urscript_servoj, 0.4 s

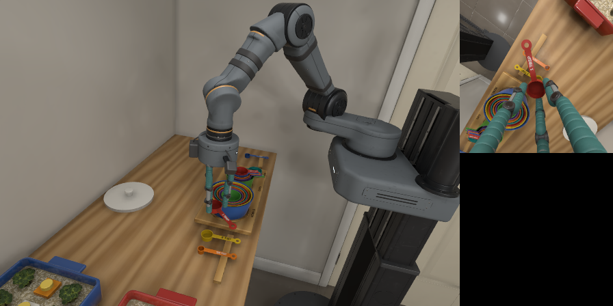R joints 17 -65 38 103 -11 45 47, 464 231 152, -1 0 -100, 21 98 0, 42. Torso joints 904. Base. Camera 315 812 608, 18 -88 -45, -97 -24 9
servoj([0.3026, -1.1266, 0.6594, 1.8029, -0.1931, 0.7925, 0.8164])
rq_move(171)
set_torso([0.904])
set_base([0.000, 0.000, 0.0000])

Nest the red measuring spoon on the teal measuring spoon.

servoj([0.5123, -1.2119, 0.5287, 2.0215, -0.1746, 0.7013, 1.3111])
rq_move(181)
set_torso([0.902])
